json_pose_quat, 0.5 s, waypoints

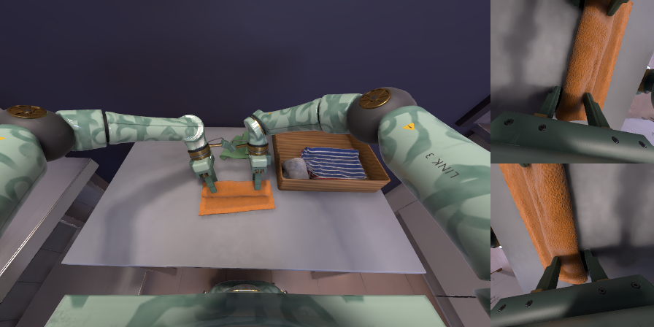R 467 -40 824, -39 -1 -92, 92 7 -39, 45. L 455 113 825, -36 -23 -90, -92 -8 39, 45. Base. Head 0 52. Camera 153 0 1336, 62 0 -79, 0 -100 0
{"right": {"position": [0.467, -0.040, 0.824], "rotation": [0.145, -0.667, -0.718, 0.139], "gripper": 0.045}, "left": {"position": [0.455, 0.113, 0.825], "rotation": [0.211, 0.732, -0.644, -0.060], "gripper": 0.045}, "base": [0.000, 0.000, 0.000], "head": [0.000, 0.908]}

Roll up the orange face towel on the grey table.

{"right": {"position": [0.459, -0.041, 0.823], "rotation": [0.156, -0.664, -0.716, 0.148], "gripper": 0.025}, "left": {"position": [0.446, 0.112, 0.822], "rotation": [0.226, 0.730, -0.641, -0.073], "gripper": 0.025}, "head": [0.002, 0.907]}
